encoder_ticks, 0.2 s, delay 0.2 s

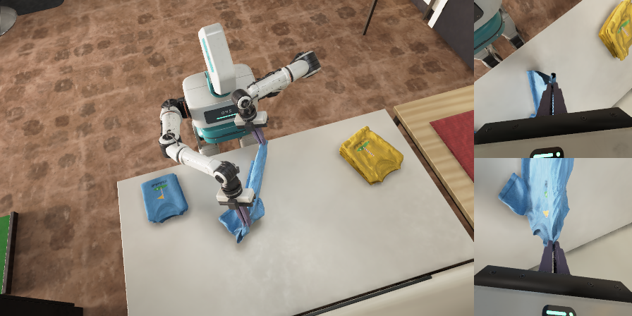R joints 115 6 -92 46 -83 83 -110, 667 -50 219, 43 12 -90, 42 85 32, 4. L joints 149 22 -104 108 129 -97 50, 340 112 222, 21 25 -94, 42 85 32, 4. Torso joints 201. Base. Camera 1013 -99 1344, -49 7 -87, 26 96 -7
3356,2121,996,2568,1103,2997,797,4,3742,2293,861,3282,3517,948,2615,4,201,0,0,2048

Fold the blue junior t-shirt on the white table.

3387,2163,1004,2569,1097,2980,893,0,3763,2299,837,3215,3431,907,2409,0,200,0,0,2048
